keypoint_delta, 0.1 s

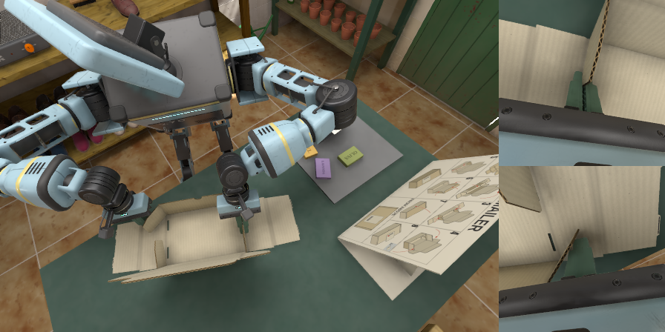R -351 705 214, 14 98 -15, -98 11 -18, 0. L -63 716 198, 7 89 -44, -99 0 -16, 2. Base. Camera 734, -6 87 49, 100 7 0

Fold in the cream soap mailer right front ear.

R539499477490504513489503514 L501517498505500501496500500 B500500500
